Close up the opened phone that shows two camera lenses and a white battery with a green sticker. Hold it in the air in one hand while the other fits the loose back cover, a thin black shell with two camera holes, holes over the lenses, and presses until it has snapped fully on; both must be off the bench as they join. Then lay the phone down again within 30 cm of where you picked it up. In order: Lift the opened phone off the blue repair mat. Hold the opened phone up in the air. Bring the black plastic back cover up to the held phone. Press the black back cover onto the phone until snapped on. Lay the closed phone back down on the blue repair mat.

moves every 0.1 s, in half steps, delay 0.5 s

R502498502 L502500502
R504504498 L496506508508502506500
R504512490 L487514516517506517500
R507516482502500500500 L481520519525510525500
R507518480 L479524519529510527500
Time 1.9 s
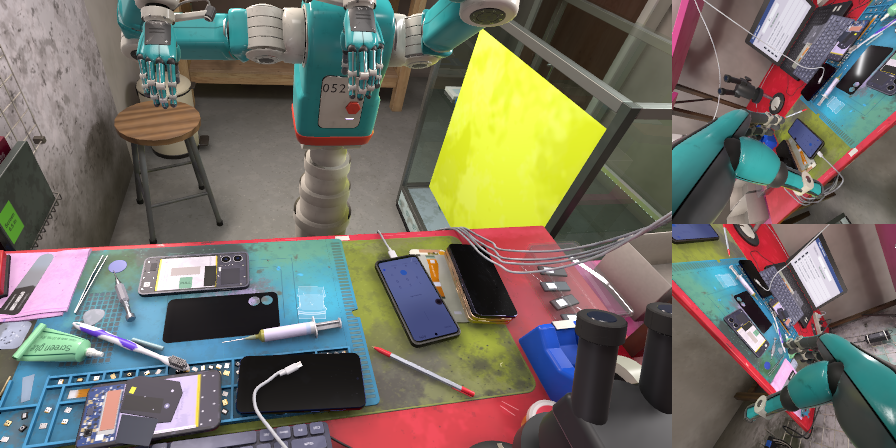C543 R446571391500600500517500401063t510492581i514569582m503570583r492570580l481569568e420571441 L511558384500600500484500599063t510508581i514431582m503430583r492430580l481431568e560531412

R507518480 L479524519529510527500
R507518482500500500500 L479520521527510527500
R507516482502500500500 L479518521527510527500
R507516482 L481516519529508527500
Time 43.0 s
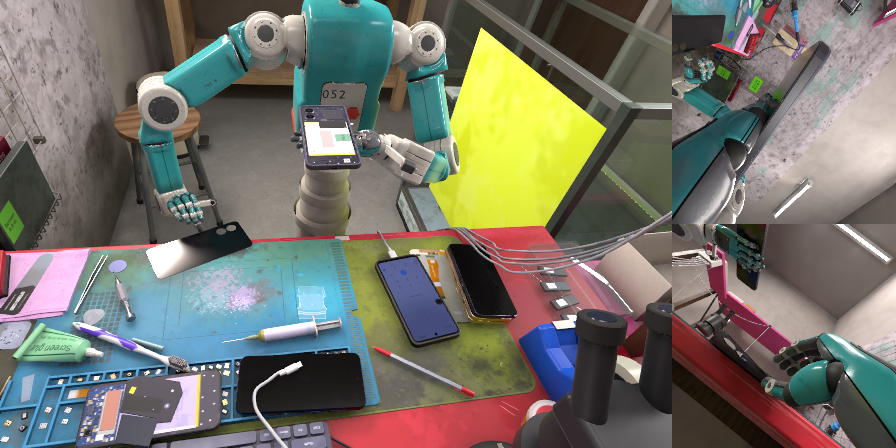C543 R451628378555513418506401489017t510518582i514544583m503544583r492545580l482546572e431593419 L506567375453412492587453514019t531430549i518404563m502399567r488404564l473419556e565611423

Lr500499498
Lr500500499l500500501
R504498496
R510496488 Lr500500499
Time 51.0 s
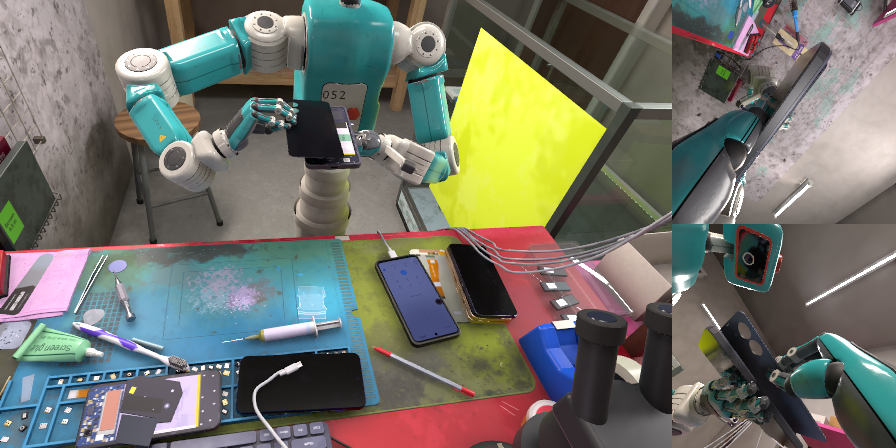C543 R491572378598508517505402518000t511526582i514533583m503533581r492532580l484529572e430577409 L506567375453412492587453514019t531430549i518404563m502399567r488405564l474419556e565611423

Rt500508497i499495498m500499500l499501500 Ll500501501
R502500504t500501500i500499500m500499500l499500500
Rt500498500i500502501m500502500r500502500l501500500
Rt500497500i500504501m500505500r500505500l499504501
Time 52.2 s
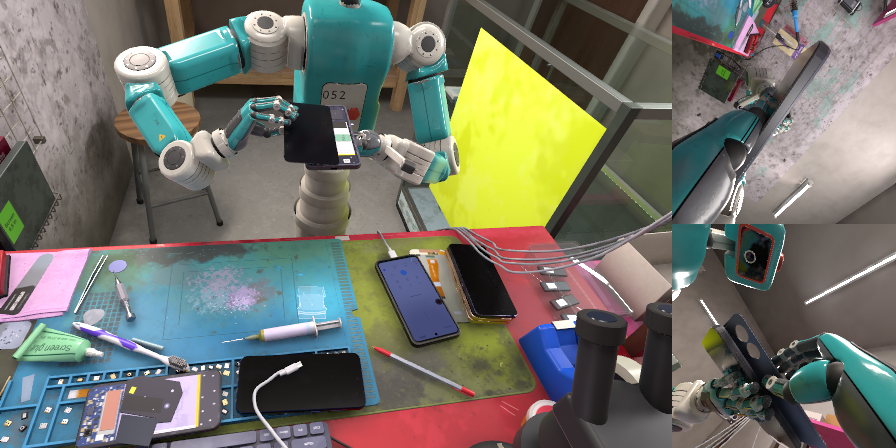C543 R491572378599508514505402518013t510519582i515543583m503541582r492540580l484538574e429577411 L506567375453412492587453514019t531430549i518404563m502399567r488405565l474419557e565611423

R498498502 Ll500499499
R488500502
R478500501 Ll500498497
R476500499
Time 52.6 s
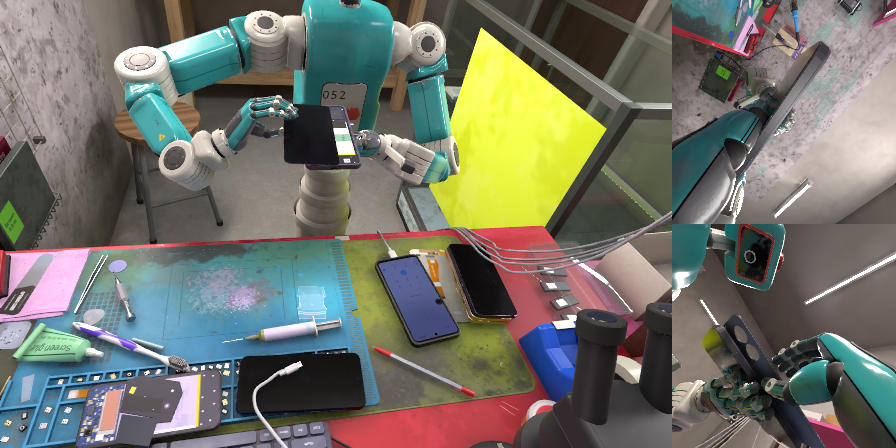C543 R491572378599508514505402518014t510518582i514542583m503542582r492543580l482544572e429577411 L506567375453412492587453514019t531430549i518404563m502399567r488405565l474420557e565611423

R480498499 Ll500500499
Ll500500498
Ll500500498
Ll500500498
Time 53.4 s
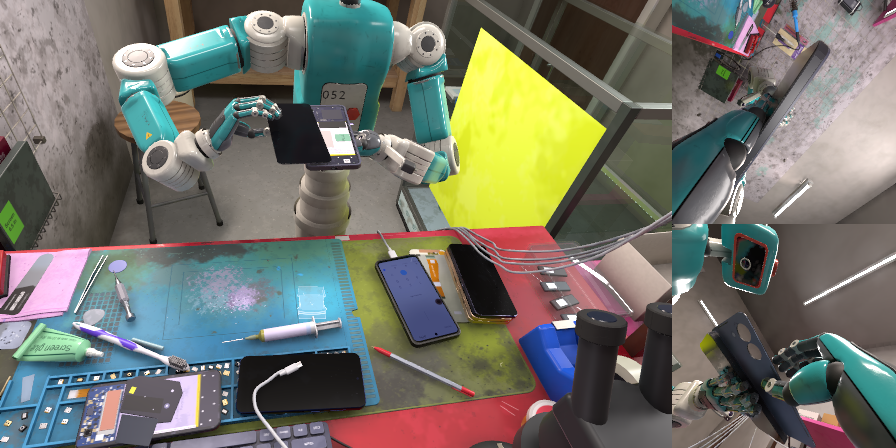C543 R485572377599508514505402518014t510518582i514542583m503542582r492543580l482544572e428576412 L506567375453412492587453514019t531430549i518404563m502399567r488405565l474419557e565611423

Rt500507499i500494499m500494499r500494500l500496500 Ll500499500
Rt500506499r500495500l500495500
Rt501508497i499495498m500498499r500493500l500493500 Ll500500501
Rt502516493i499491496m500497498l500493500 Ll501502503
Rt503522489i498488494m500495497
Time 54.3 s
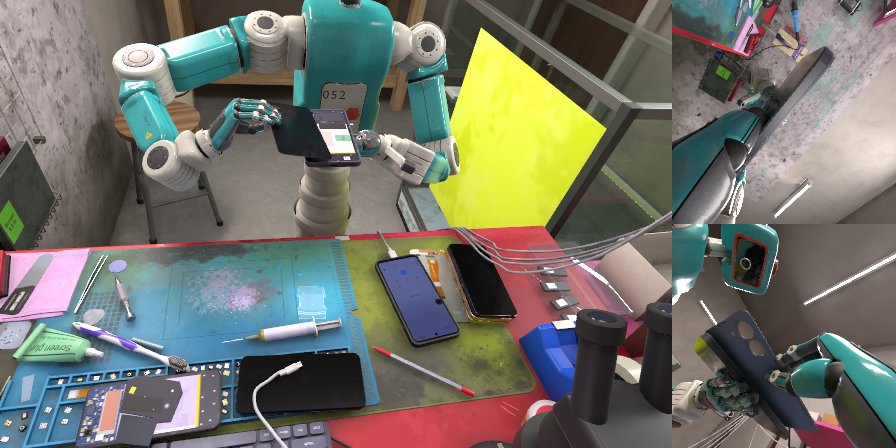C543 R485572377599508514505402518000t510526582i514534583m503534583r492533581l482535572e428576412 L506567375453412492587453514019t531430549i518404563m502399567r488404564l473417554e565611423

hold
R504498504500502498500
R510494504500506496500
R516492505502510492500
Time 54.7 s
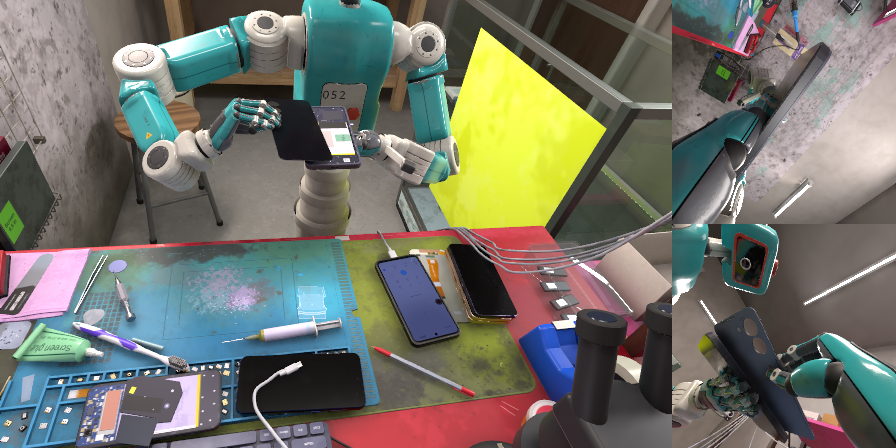C543 R485572377599508514505402518000t511527582i514534583m502533582r491530581l482530572e428576412 L506567375453412492587453514019t531430549i518404563m502399567r488404564l474418556e565611423

R520494505502510490500
R522500505502510490500t500520490i498486493m500497499r501497498
R522506505502510490500
R518508505502510492500
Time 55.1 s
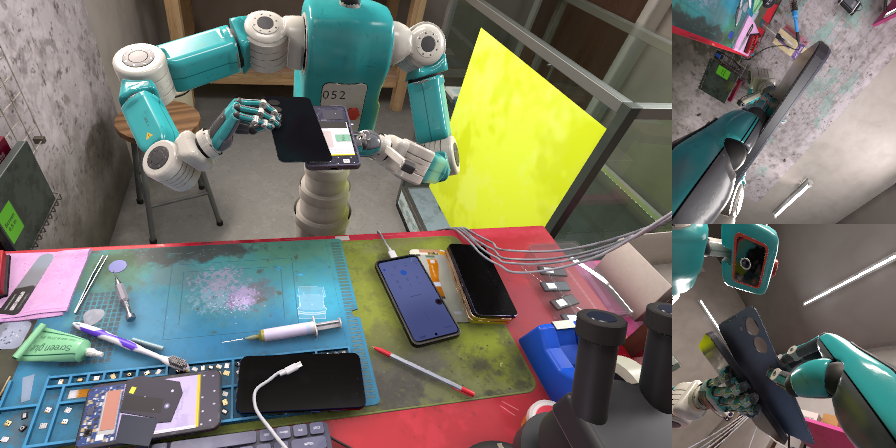C543 R485572377599507513505402518000t511528582i514534583m503533582r492530581l482530572e428576412 L506567375453412492587453514019t531430549i518404563m502399567r488405564l474419556e565611423

R510506504
hold
hold
R504496504494500496500
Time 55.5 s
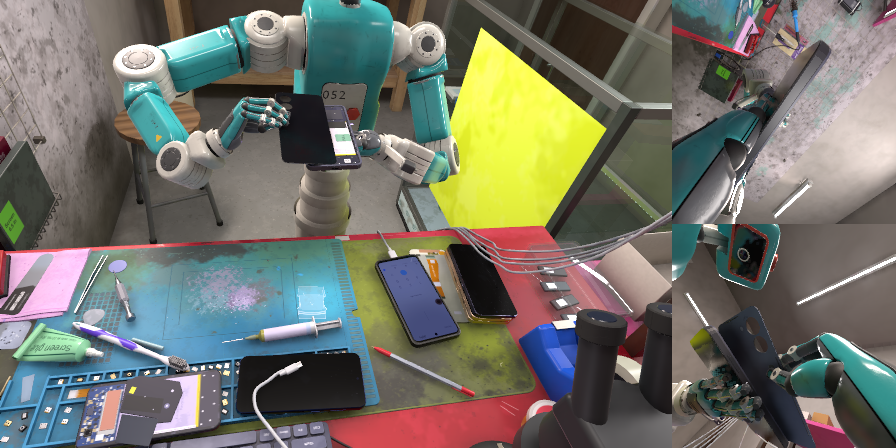C543 R489571378600501507500401516000t511528582i514535583m503533582r492529580l482530572e428577412 L507567375453412492587453514019t532430549i518404563m502399567r488405564l474419556e565611423

R502496502488498494500
R500496496490490498500
R498494492494484500500
R498496492498482502500
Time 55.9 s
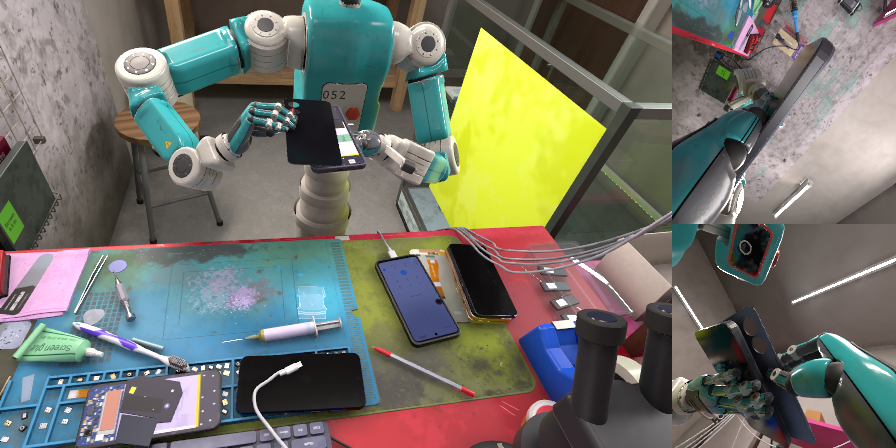C543 R491573378600497502497401515000t511527582i515534583m503533582r492530581l482530572e428578412 L507567375453412492587453514019t532430549i518404563m502399567r488404564l474419556e565611423

R500498494498484502500
hold
hold
hold
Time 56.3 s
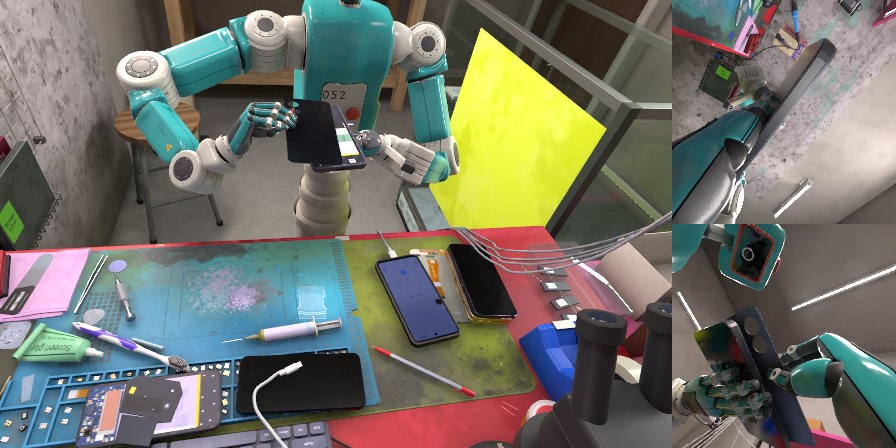C543 R491572377600495507493402521000t511527582i515534583m503533582r492530580l482530572e430579410 L507567375453412492587453514019t532430549i518404563m502399567r488404564l474419556e565611423

R500502500500496500500
R500504498500494500500t499516493i498489495m500499499r500498499
Rt500505498i499496499m500499500r500499500
Rt500499500i501501500m500501500r500501500l500501500
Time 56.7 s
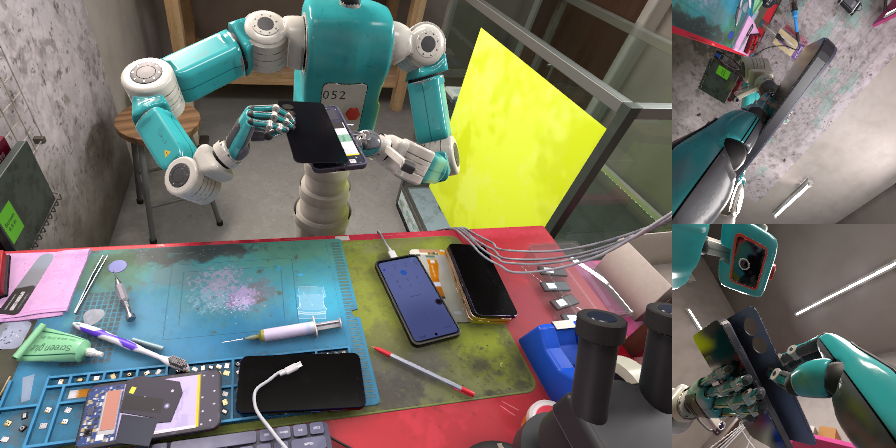C543 R490572376599496516492403521000t511527582i515534583m503533582r492530580l482530572e432580407 L507567375453412492587453514019t532430549i518404563m502399567r488404564l474419556e565611423

Rt501496500i504502500m500503500r500504500l499503500
Rt500495500i502505500m500505500r500505500l499505500
R502498502t500494500i501510499m500507501r500509500l499513501
Rt499495500i500510499m500506501l500510500 Lr501501501
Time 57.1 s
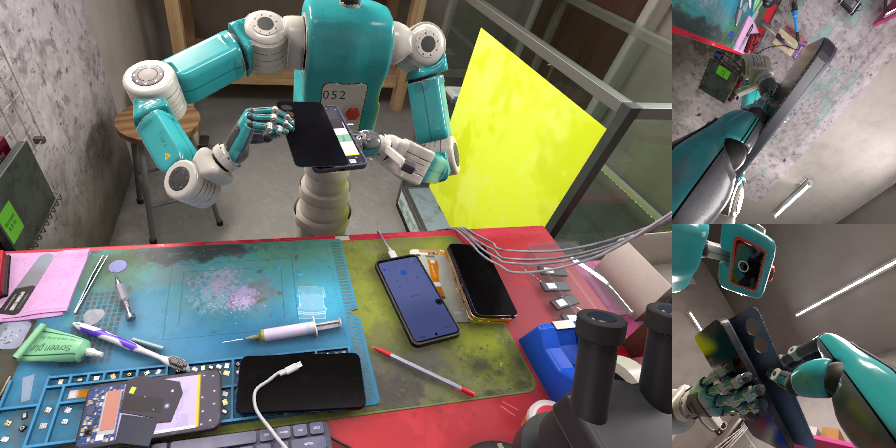C543 R490573375598496518492403521000t510527582i512535583m503533582r492530580l482530572e433580406 L507567375453412492587453514019t532430549i518404563m502399567r488404564l474419556e565611423

Ri499505498r500507500l500506500
Rt499499500i499501500l500503500
Rl500502500 Lm500501501r500501502
hold
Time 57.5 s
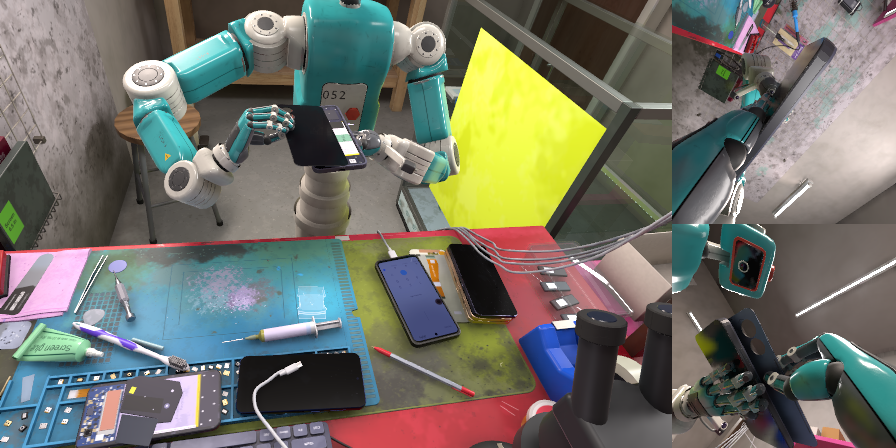C543 R490573375598496518492403521004t511522582i515536584m503537582r492534581l482534572e433580406 L506567375453412492587453514019t532430549i518404563m502399567r488404564l474419556e565611423

Lm500500501
hold
hold
R500498504 Lm500502502
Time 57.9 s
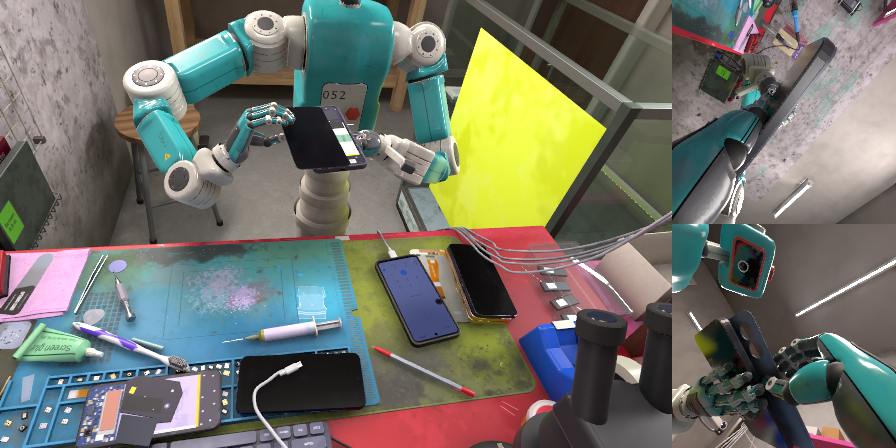C543 R490573375598496518492403521014t510519582i514543583m503542583r492542581l481544572e433580406 L507567375453412492587453514019t532430549i518404563m503399567r489404564l474419556e565611423

R498500506 Lm500503503
R498502506 Lm500502502r500500501
R496502506 Lm500500499
R494502504t500499500
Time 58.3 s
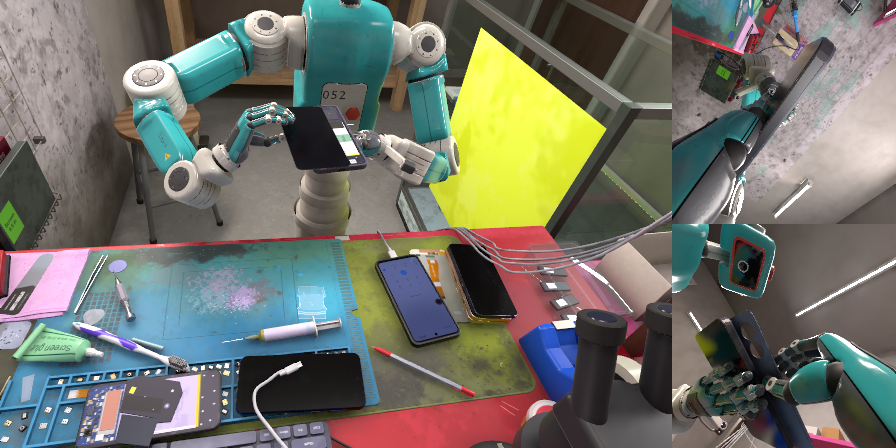C543 R490573375598496518492402521013t510519582i514543583m503542583r492543581l482544572e433580406 L507567375453412492587453514019t532430549i518404563m503398567r489404565l474419557e565611423

R492502504 Lm500499499
R492502502t500501500
R490502500 Lr500499499
R488500498
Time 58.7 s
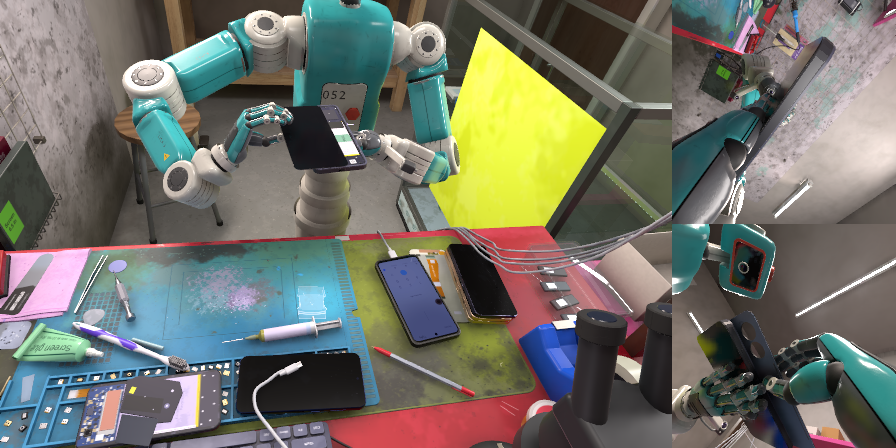C543 R489573375598496518492402521013t510519582i514543583m503542583r492543581l482544572e433580407 L507567375453412492587453514018t532430549i518404563m503400568r489405566l474419557e565611423

R486500496 Lr499499499
R486500494 Lr499500499
R492498498
hold
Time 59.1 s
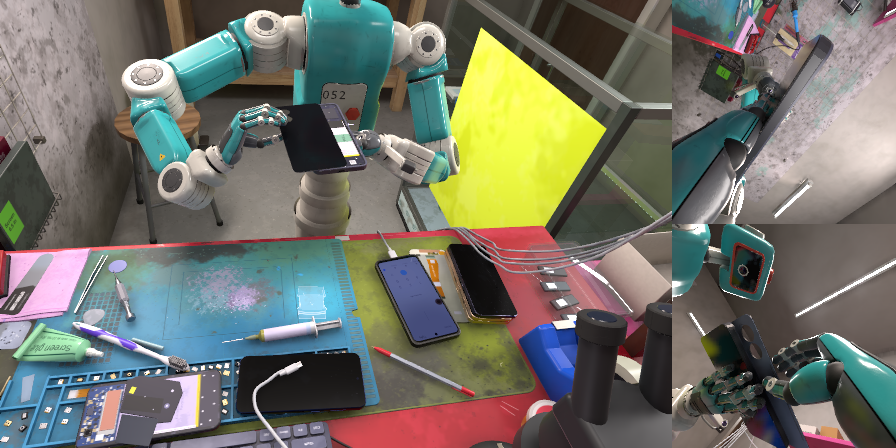C543 R487574375598496518492402521013t510519582i514543583m503542583r492543581l482544572e433580407 L506567375453412492587453514019t532430549i518404563m503399567r489405566l474419557e565611423

Lr500500499
Lr500500498
Lr500500498
Lr500499497
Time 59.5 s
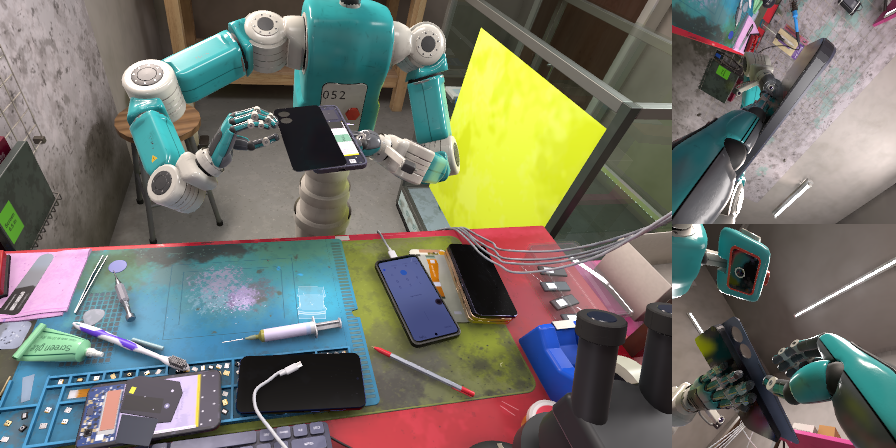C543 R484574374598496518492402521012t510520582i514543583m503542583r492543581l482544572e433580407 L506567375453412492587453514019t532430549i518404563m503399567r488404564l474419557e565611423

R502498502502498506500 Lr500499497
R500496500507496518500 Lr500498496
R500494500511496526500 Lr500498495
R502492500511494530500 Lr500498495
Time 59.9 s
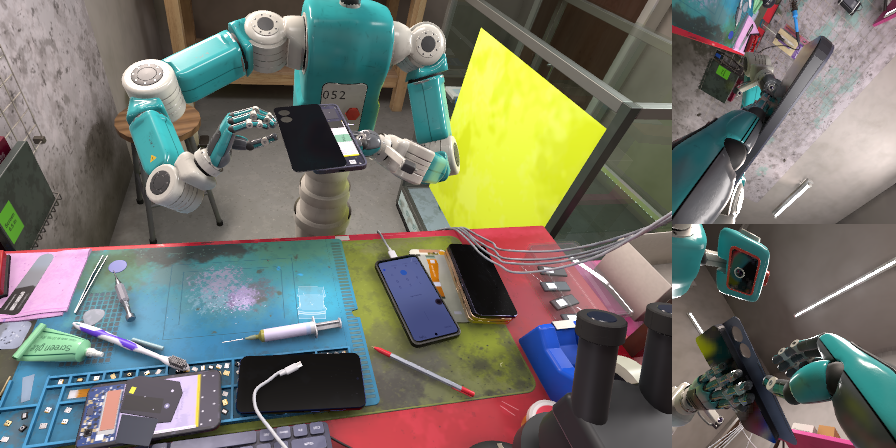C543 R484574374598496518492402521012t510520582i514543583m503542583r492543581l482544572e433580407 L506567375453412492587453514019t532430549i518404563m503399567r488405565l474419557e565611423

R502492500511494530500 Lr500498495
R502492498509496530500 Lr500499498
R504492494507496530500 Lr500500499
R506492490503496532500
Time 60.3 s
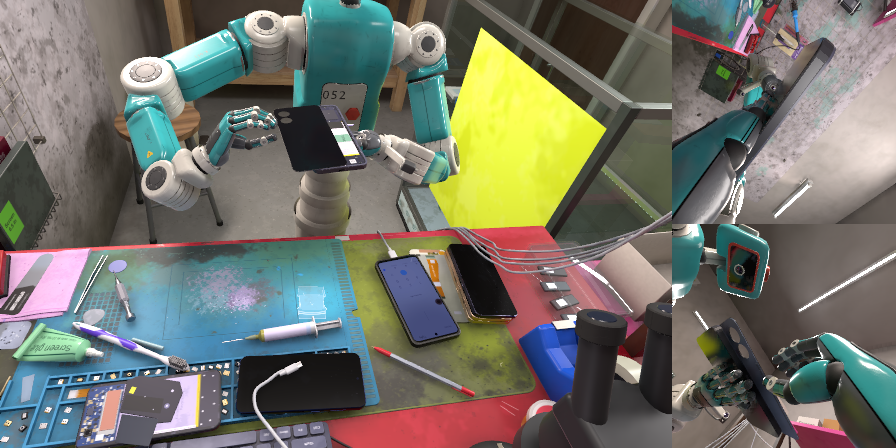C543 R484574373598503520500401517012t510520582i514543583m503542583r492543581l482544572e432579407 L507567375453412492587453514019t532430549i518404563m503399567r488404564l474419557e565611423

R508492488499498530500 Lr500501501
R512492486495500528500
R518494491493500522500
R520496499496500512500
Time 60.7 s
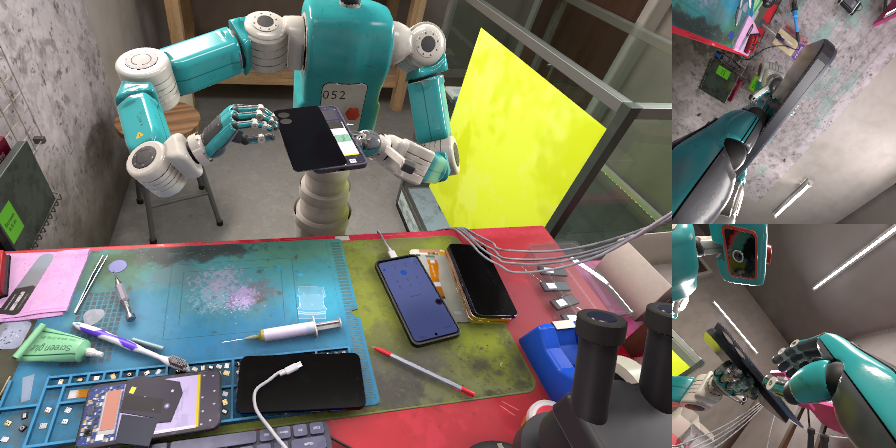C543 R484573372593525525524403510012t510520582i514543583m503542583r492543581l482544572e431575408 L506567375453412492587453514019t532430549i518404563m503399567r489403563l474419556e565611423

R518498505
R518498509 Lr500499498
R518498509
R518498507
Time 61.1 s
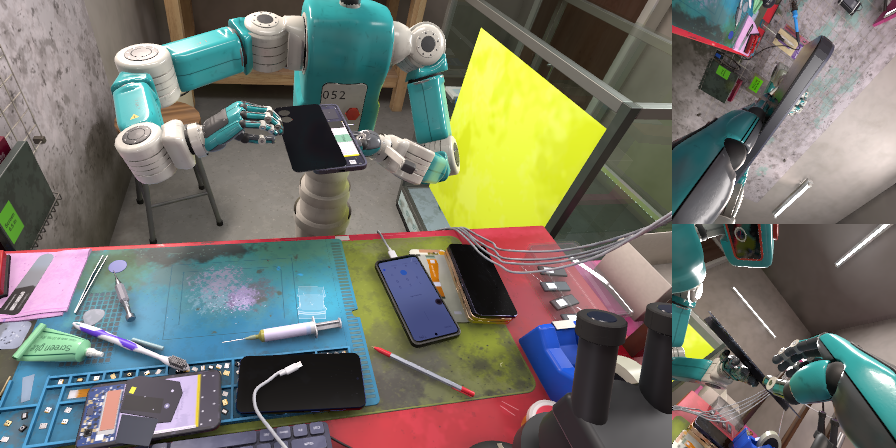C543 R486572369587542525541409512012t510520582i514543583m503542583r492543581l482544572e432573405 L506567375453412492587453514019t532430549i518404563m503399567r489405565l474419557e565611423

R514498506 Lr500499498
Lr500499497
R504498504 Lr499499497
Lr499498496
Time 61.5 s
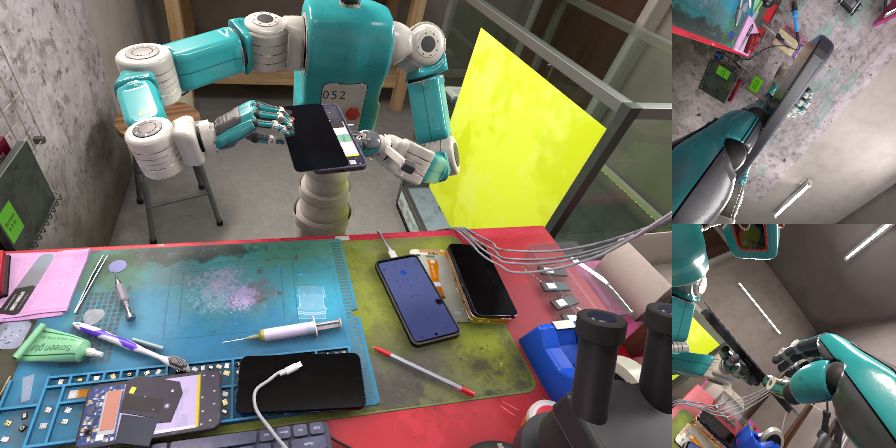C543 R490572370585545525544411513012t510520582i514543583m503542583r492543581l482544572e433572404 L506567375453412492587453514019t532430549i518404563m503399567r488405565l474419557e565611423

Lr499498496
Lr500498495
R500498502 Lr500498495
R496500498 Lr500498497
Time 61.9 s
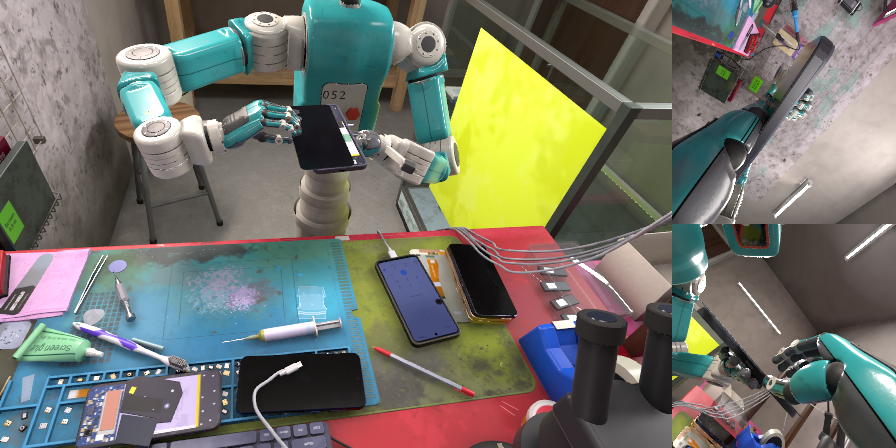C543 R491572370586545525544411513012t510520582i514543583m503542583r492543581l482544572e433572404 L507567375453412492587453514019t532430549i518404563m503399567r488405565l474419557e565611423

R492500492500502500500 Lr500500499
R498498488
R506498488
R514498494e515494484 Lr501500500
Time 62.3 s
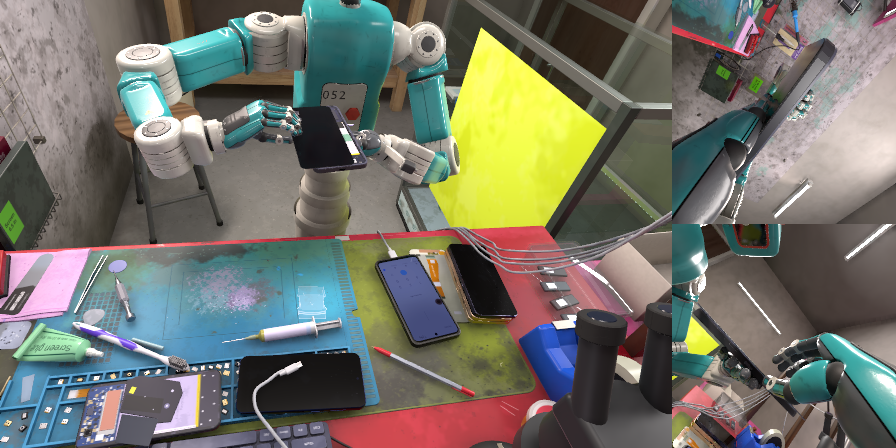C543 R491572370586545525544411513013t510520582i514543583m503542583r492543581l482544572e433572404 L507567375453412492587453514019t532430549i518404563m503399567r488403563l474419556e565611423

R516498501 Lr500501500
R516498505
R516498505
R518498505
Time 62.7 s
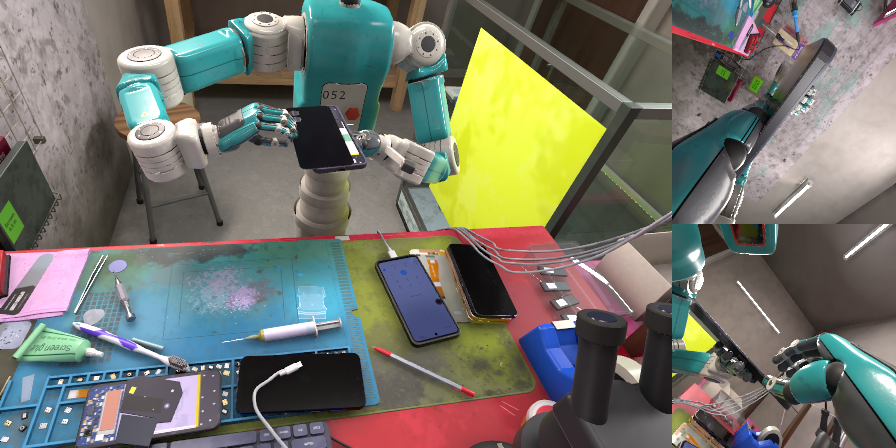C543 R490572367586545524544411512013t510520582i514543583m503542583r492543581l482544572e434572403 L506567375453412492587453514019t532430549i518404563m503399567r488404564l474419556e565611423

R516498505
R512498504t501500500 Lr500499498
Lr500499498
Lr500499497
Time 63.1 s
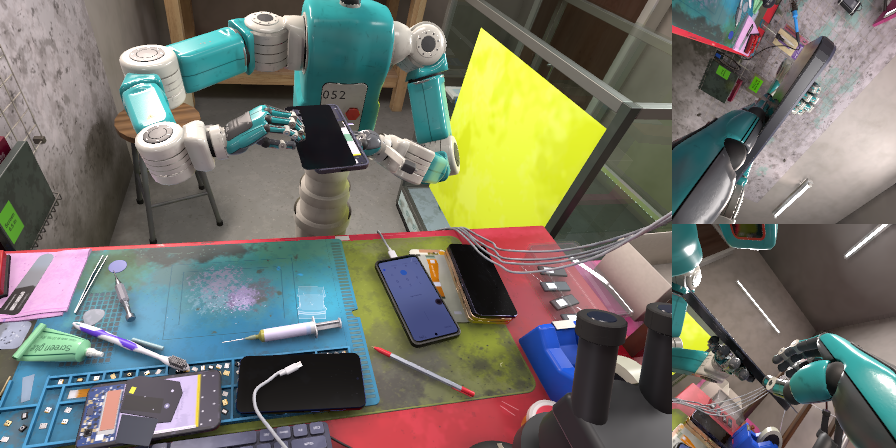C543 R493572367586545524544411512013t510520582i514543583m503542583r492543581l482544572e436571402 L507567375453412492587453514019t532430549i518404563m503399567r489405565l474419557e565611423

Lr500499497
Lr499498496
R498498504 Lr499498496
R492496504 Lr499497495
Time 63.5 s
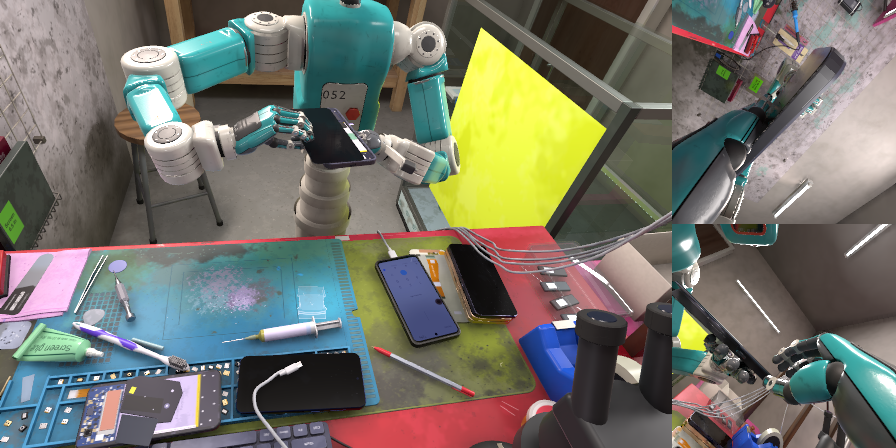C543 R496572367586545524544411512013t510519582i514543583m503542583r492543581l482544572e436572401 L507567375453412492587453514019t532430549i518404563m503399567r489405566l474419557e565611423

R490494508 Lr500498497
R492494514 Lr500498497
R497496516 Lr500499498
R504496510
R508496506
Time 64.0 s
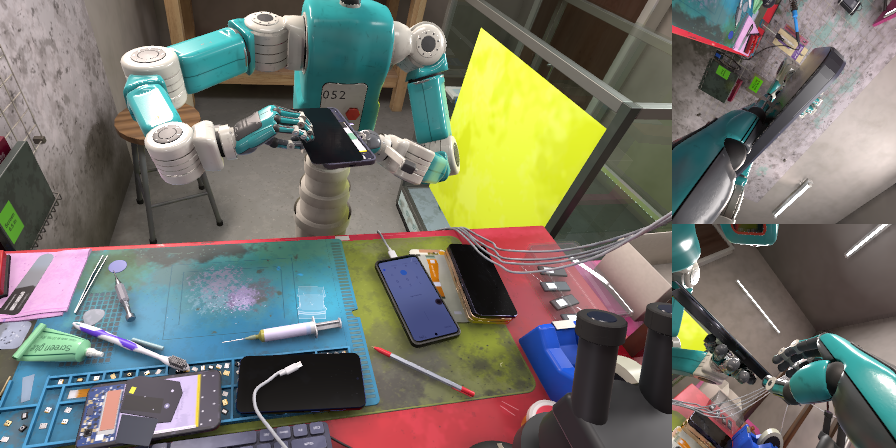C543 R495572367586545524544411512013t510519582i514543583m503542583r492543581l482544572e436572401 L507567375454412492587453514019t532430549i518404563m503399567r488405565l474419556e565611423

R508496504 Lr500500499
R506496506
R506494506
R506494506
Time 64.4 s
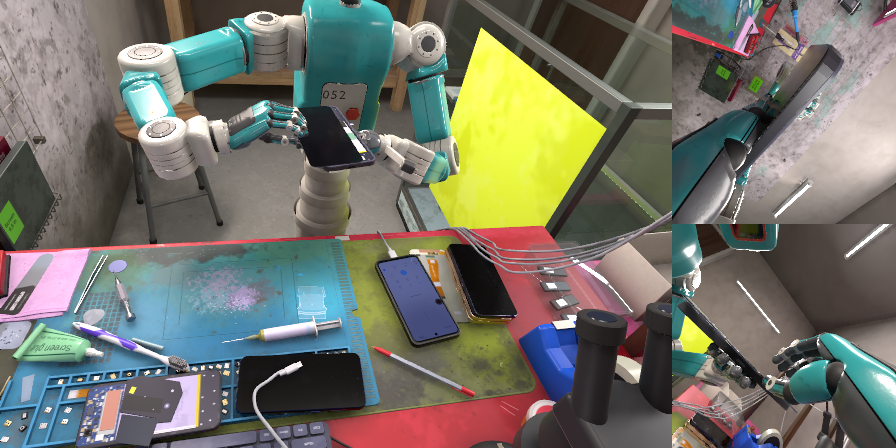C543 R493571368586545524544411512013t510519582i514543583m503542583r492543581l482544572e435571403 L506567375453412492587453514019t532430549i518404563m503399567r488404564l474419556e565611423

R506496504
R506496504
R508498504
hold
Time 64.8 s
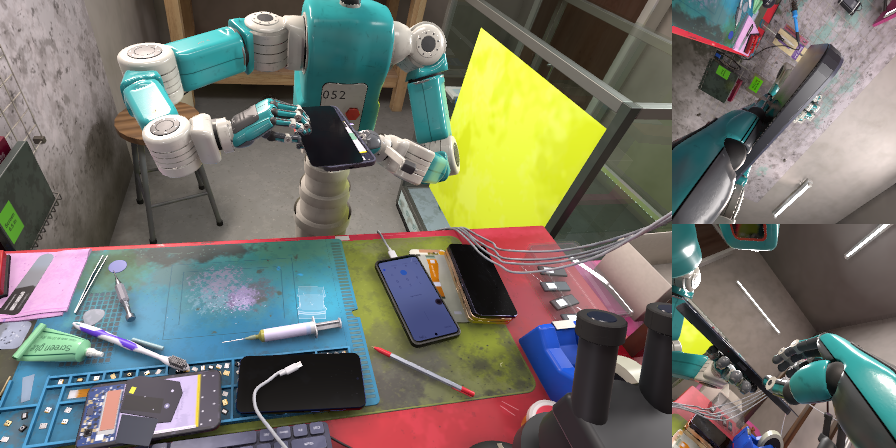C543 R495571369586545524544411512013t510519582i514543583m503542583r492543581l482544572e435571403 L507567375453412492587453514019t532430549i518404563m503399567r488405565l474419556e565611423

Lr500499498
R502498504 Lr500499498
Lr500499497
Lr500498496
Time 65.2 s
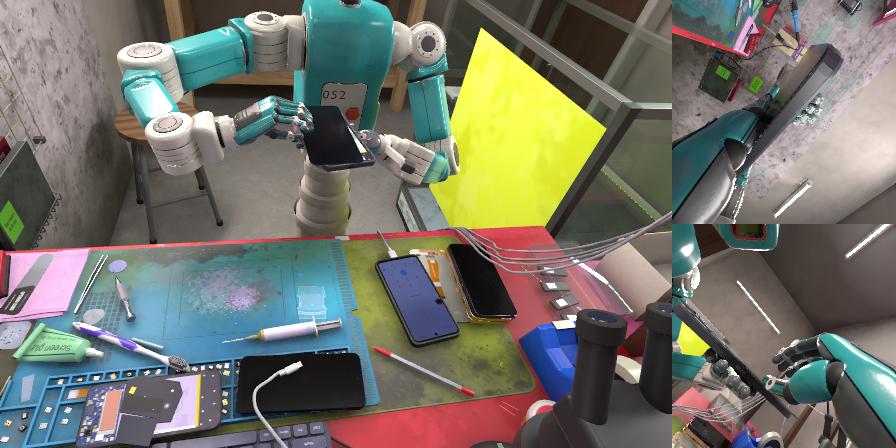C543 R495570369586545524544411512013t510519582i514543583m503542583r492543581l482544572e435571403 L507567375453412492587453514019t532430549i518404563m503399567r488405565l474419556e565611423

R500498502500500498500 Lr500498496
R490500494498498488500 Lr500498495
R481504483499498478500
R485508479497498472500 Lt500500499r500499498
R493510482497498466500
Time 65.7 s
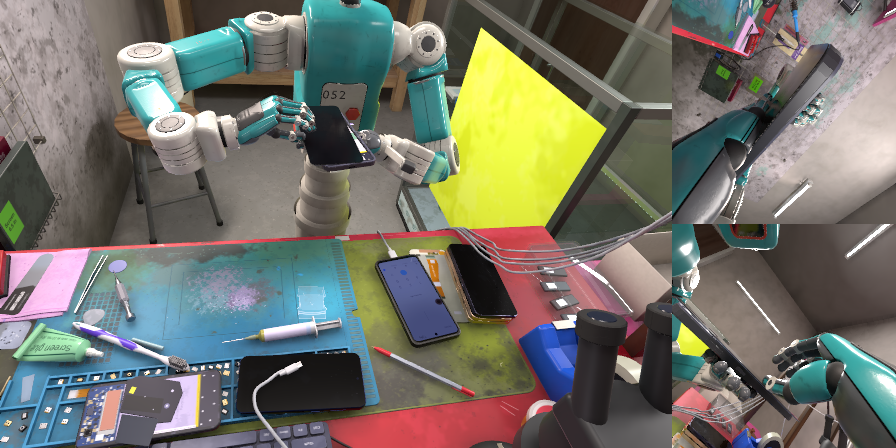C543 R496570369586545524544411512013t510519582i514543583m503542583r492543581l482544572e435571403 L506567375453412492587453514019t532430549i518404563m503399567r488404564l474419556e565611423

R498510486497498464500 Lr500499499
R502510488497496462500 Lt502500500r499500500
R504510488495496462500 Lt502500501r500499499
R508510486495496464500
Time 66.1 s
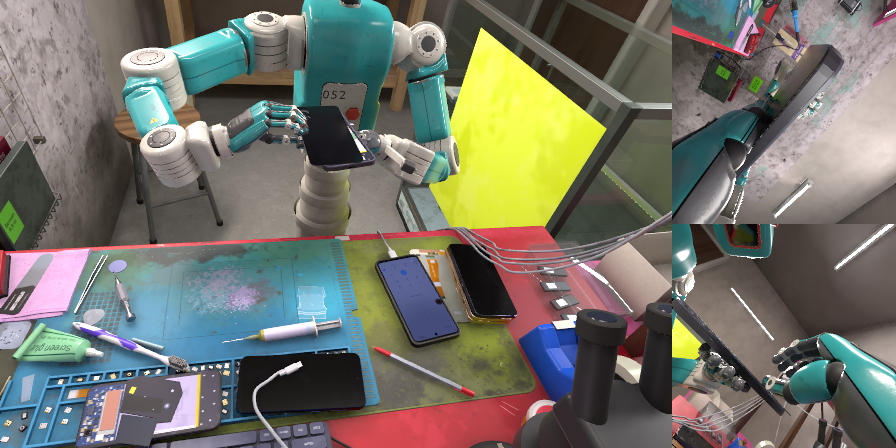C543 R493571366591533525531406514013t510519582i514543583m503542583r492543581l482544572e437574401 L506567375453412492587453514019t531430549i518404563m503399567r488403563l474419556e565611423

R510510488497498464500 Lt499500501
R510510490497498466500 Lt500501501
R514506498499498478500
R522500507
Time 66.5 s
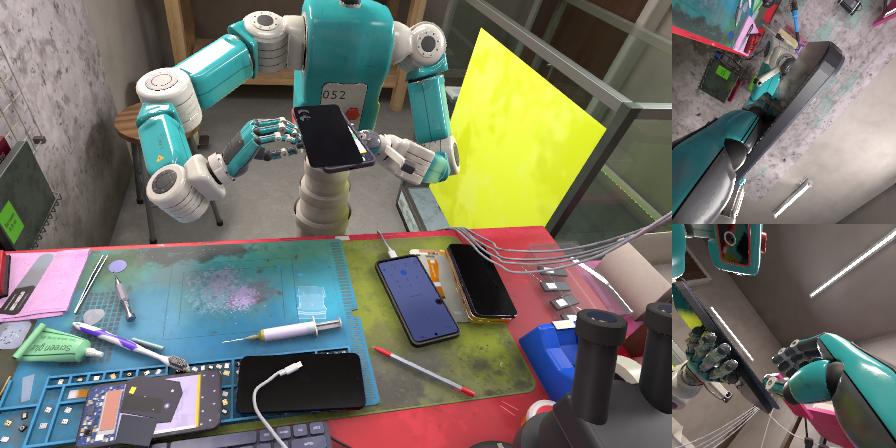C543 R493573362596508527504401516013t510519582i514543583m503542583r492543581l482544572e444580396 L507567375454412492587453514019t533430548i518404563m503399567r488403563l474419556e565611423

R522496511
R520498511 Lt499500500
R514498508
hold
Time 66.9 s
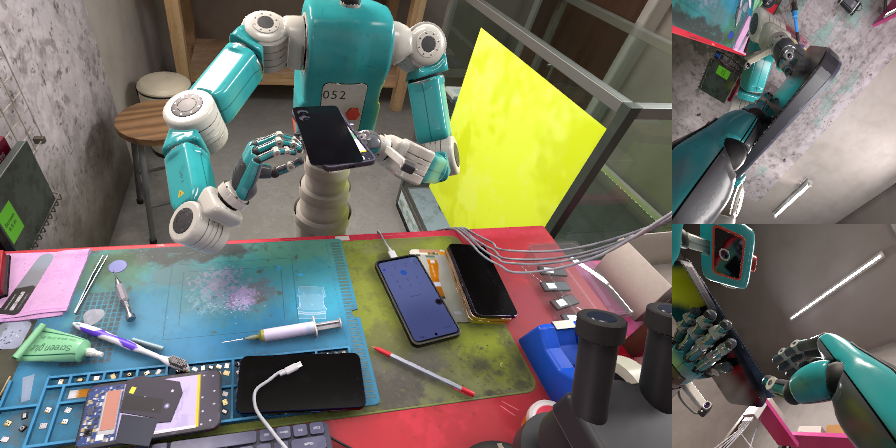C543 R494574359595488528482403518013t510519582i514543583m503542583r492543581l482544572e452585393 L507567375454412492587453514019t532430549i518404563m503399567r489403563l474419556e565611423

hold
R502498504 Lt500499500
hold
hold
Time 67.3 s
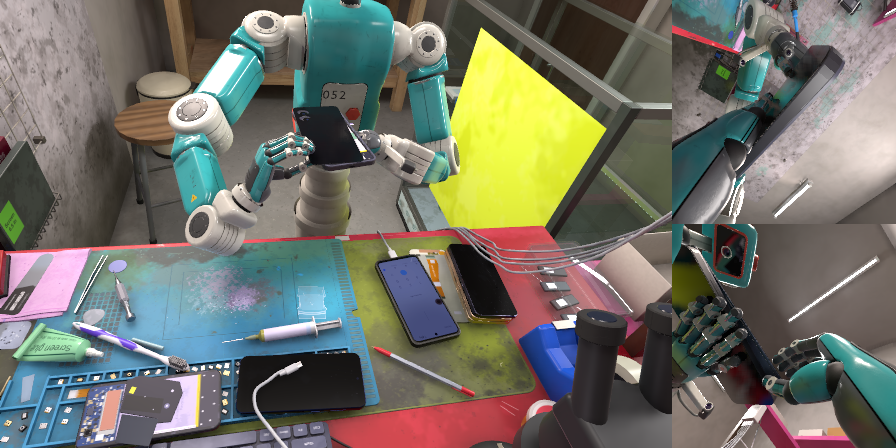C543 R498574360595486529481404518013t510519582i514543583m503542583r492543581l482544572e454586393 L506567375453412492587453514019t532431549i518404563m503399567r489403563l474419556e565611423

Rt500506500i500494500m499494500r500494500l500495500
Lt500501500
Rt500506500i500493500m500494500r500494500l500495500 Lt501501500
Rt500506500i500493499m500494499r500494500l500495500 Lt502501500
Rt500505499i499497499m500498499l500494500
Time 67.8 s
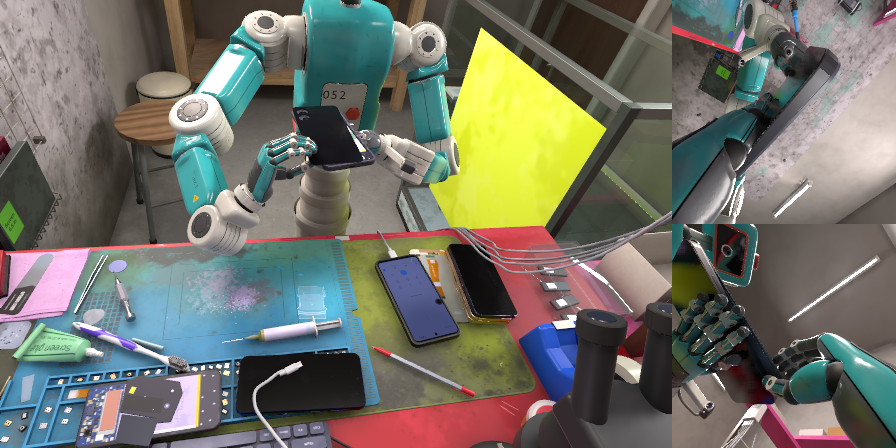C543 R499574360595486529481404518013t510519582i514543583m503542583r492543581l482544572e455586393 L507567375454412492587453514018t532430549i518404563m503399567r489403563l474419556e565611423

Rt501512495i499493497m500497498r500493499l501492500 Lt502501500
Rt502519490i499490495m501496497
Rt502521489i499487494m501494497
Rr501496498
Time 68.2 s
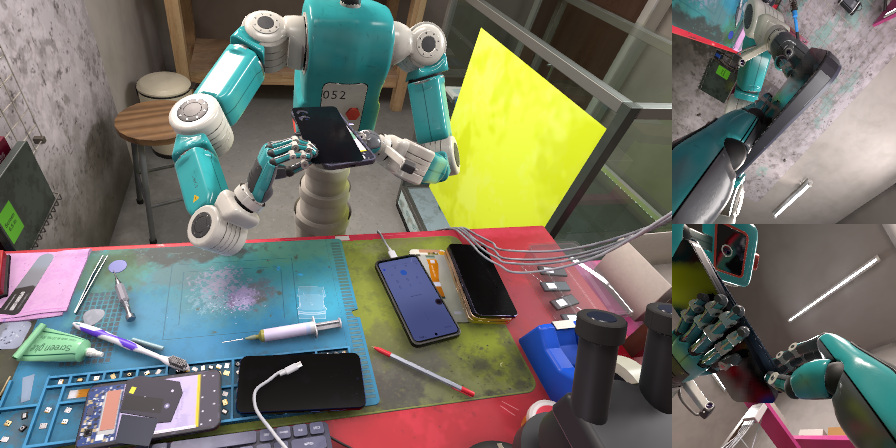C543 R499574360595486529481404518002t510525582i514537583m502536583r492537581l482539572e455586393 L507567375453412492587453514019t532430549i518404563m503399567r489403563l474419556e565611423

Rt501519490r502495498
hold
Ri500486494r501497499 Lt499500500
R502496506 Lt500500501
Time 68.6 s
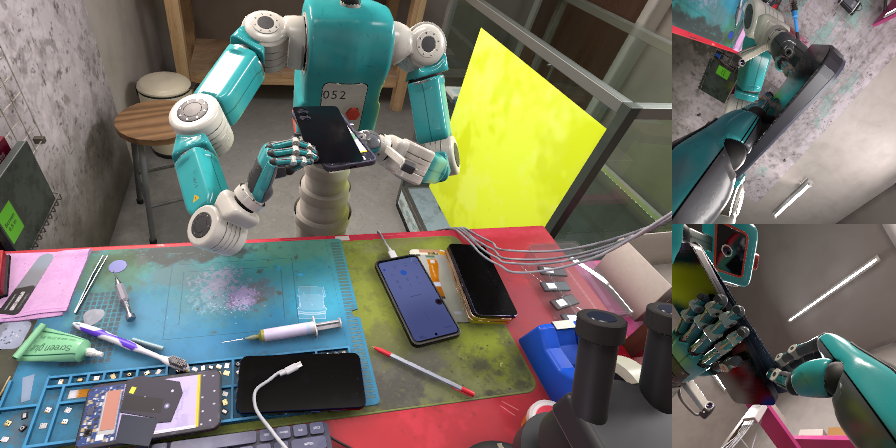C543 R499574360595486529481404518000t511528582i515535583m503534582r491531581l482531572e455586393 L507567375453412492587453514020t534431549i518404563m503399567r489403563l474419556e565611423

Lt499499500
Lt500500501
Lt498500500l499501501
hold
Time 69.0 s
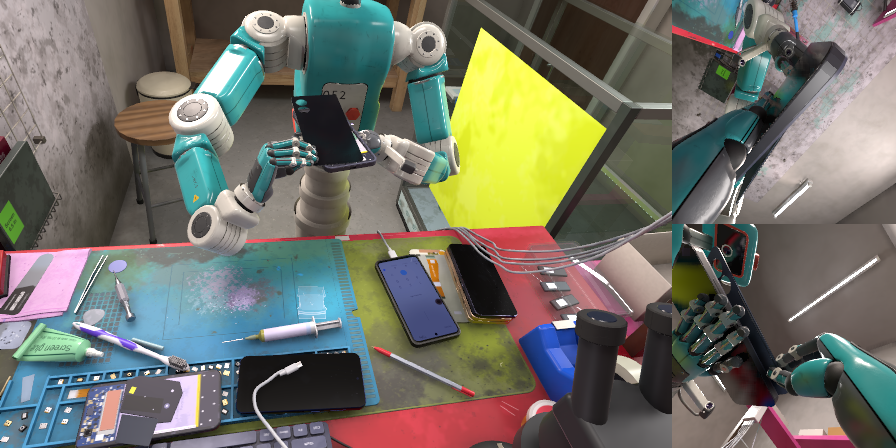C543 R499574360595486529481404518000t511528582i513535583m503533582r492529580l482530572e455586393 L507567375454412492587453514020t534431549i518404563m503399567r489403563l474419556e565611423

Lt499500500
Ll500500501
Lt501500500
R502496506
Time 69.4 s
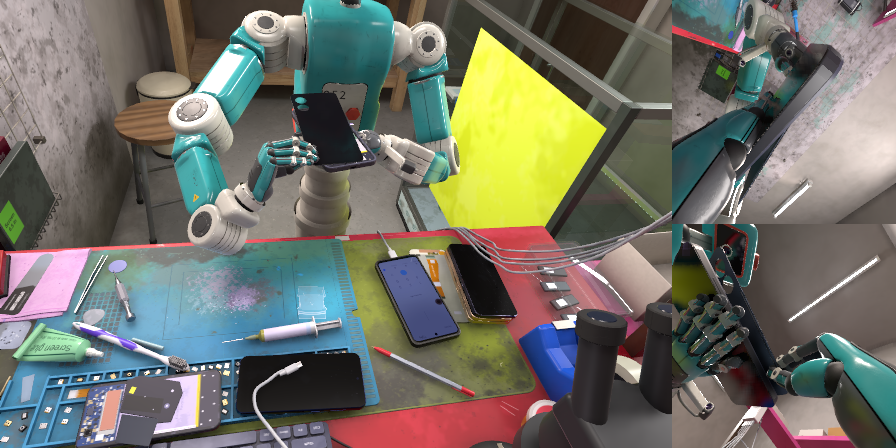C543 R499574360595486529481404518000t511528582i512535583m503533582r492529581l482530572e454586393 L507567375454412492587453514019t534430549i518404563m503399567r489403563l474419556e565611423

R502490506 Lt500500501l500502502
R500490504498500500500 Lt499500500l500500501
R500492504496500498500t500518490i500486493m500496498 L502498504500502500500t499500500
R500496504494500498500 L502498502500506500500
